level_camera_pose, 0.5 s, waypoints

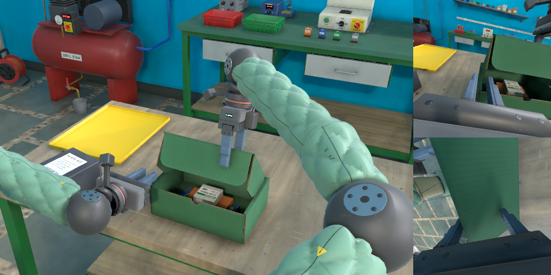R 61 531 849, -12 96 -27, 39 29 87, 80. L -139 582 845, 43 18 88, 89 4 -44, 20. Base. Camera 707, 0 49 87, 100 -1 0
R515633462488596473539529587080 L465645461543518588589504456020 B500500500

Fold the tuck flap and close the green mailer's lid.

R513641459499600497543503590080 L432644465555528579555558441044
